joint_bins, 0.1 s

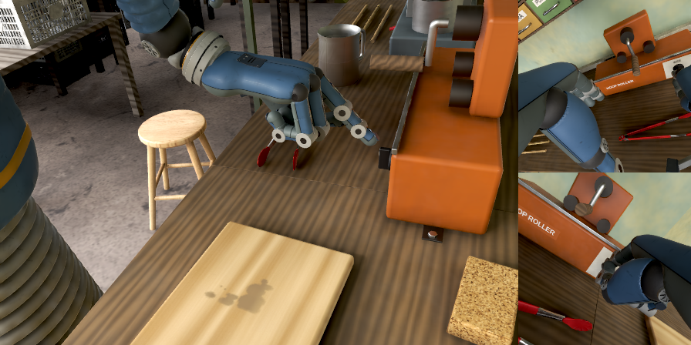R joints 115 -19 30 95 63 64 -32, 737 0 56, 34 -16 -93, 87 -33 37, 0, tips 56 124 152, 49 169 198, 9 64 103, -18 60 95. L joints 155 -3 1 118 1 1 1, 666 244 268, 0 0 -100, -100 0 0, 154, tips 26 17 196, 37 -167 198, 7 -168 200, -22 -169 194. Torso joints 325. Camera 696 -631 461, -7 82 -57, 100 2 -9

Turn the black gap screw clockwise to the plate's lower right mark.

125 131 130 127 125 130 126 0 128 128 128 128 128 128 128 128 128 128 128 128 128 128 128 128 128 128 128 255 128 128 128 128 128 128 128 128 128 128 128 128 128
